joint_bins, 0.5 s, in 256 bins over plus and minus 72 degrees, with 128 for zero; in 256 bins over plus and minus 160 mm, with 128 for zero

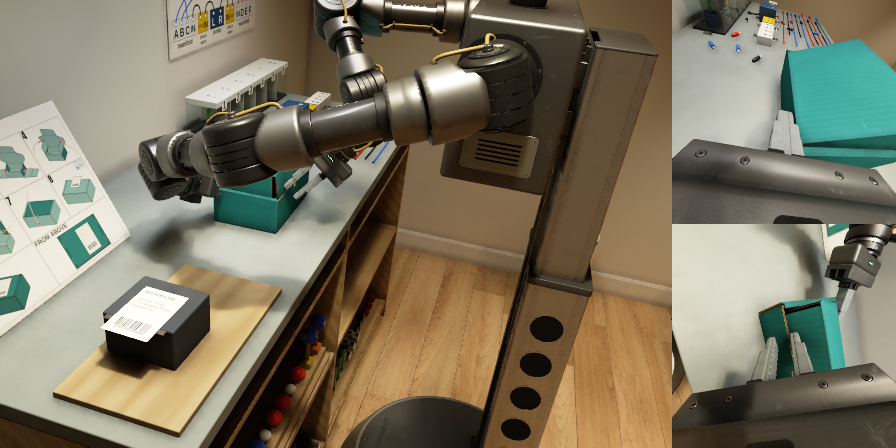R joints 92 -7 -123 124 -72 -59 125, 446 18 89, 62 32 -71, 75 3 67, 20. L joints 71 20 -96 55 -31 47 43, 619 35 69, -10 -89 -44, -99 11 0, 0. Torso joints 795. Base. Camera 49 1160 663, 22 -85 -47, -95 -29 8

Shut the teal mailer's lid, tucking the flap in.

147 145 149 136 140 175 114 0 128 128 128 128 128 128 128 0 128 128 128 128
